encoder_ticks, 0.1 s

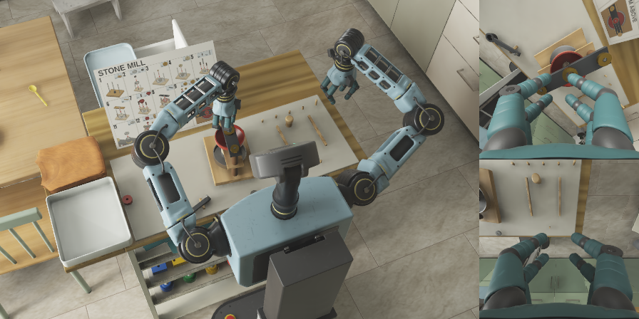R joints 131 71 -102 103 -71 113 -57, 408 -358 297, 0 0 -100, 1 -100 0, 34, tips 18 -25 131, 19 25 131, -19 24 131, -19 -25 131. L joints 117 13 -98 80 -65 93 29, 467 0 251, 1 0 -100, 80 -60 1, 23, tips 18 20 130, 19 -19 130, -19 -18 130, -19 18 130. Torso joints 715. Base. Camera -532 362 1649, 51 -21 -83, -37 -93 1
3536,2859,885,3215,1240,3332,1400,34,18,-25,131,19,25,131,-19,24,131,-19,-25,131,3377,2195,937,2958,1314,3105,2378,23,18,20,130,19,-19,130,-19,-18,130,-19,18,130,715,0,0,2048

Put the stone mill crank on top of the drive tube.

3536,2859,885,3215,1239,3332,1400,34,19,-26,131,19,25,131,-19,24,131,-19,-25,131,3398,2325,910,3162,1320,3060,2588,30,18,23,131,19,-23,131,-19,-23,131,-19,23,131,715,0,0,2048
